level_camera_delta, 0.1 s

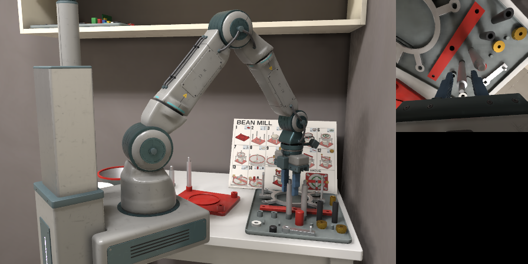R 292 394 1167, 0 100 0, 47 0 -88, 36. Base. Camera 495, 0 17 98, 100 0 0

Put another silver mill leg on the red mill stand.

R500500500500500500464 B500500500
